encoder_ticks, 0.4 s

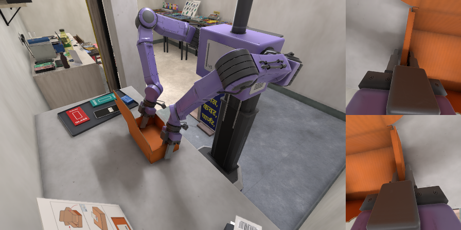R joints 116 19 26 116 -121 -40 127, 485 -159 826, 44 1 -90, 3 -100 0, 13. L joints 109 6 38 106 -97 -61 127, 478 82 823, 43 17 -89, 3 -98 -17, 28. Torso joints 781. Base. Camera 724 529 1465, -42 -66 -63, -84 54 0
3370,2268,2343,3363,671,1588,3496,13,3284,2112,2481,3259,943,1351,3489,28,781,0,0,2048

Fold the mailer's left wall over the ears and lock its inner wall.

3372,2271,2342,3364,665,1592,3493,6,3276,2180,2485,3298,812,1413,3552,28,781,0,0,2048
